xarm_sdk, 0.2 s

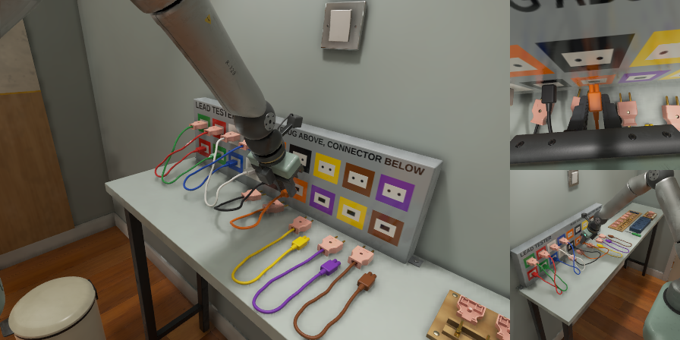R 665 -164 72, 53 0 -85, 0 -100 0, 20. Camera 155 -543 403, 66 63 -41, 70 -71 4
arm.set_servo_cartesian([665.3, -163.6, 71.7, -179.9, -32.3, 0.1])
arm.set_gripper_position(151)

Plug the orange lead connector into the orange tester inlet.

arm.set_servo_cartesian([670.3, -163.8, 70.8, -179.7, -32.1, 0.0])
arm.set_gripper_position(0)
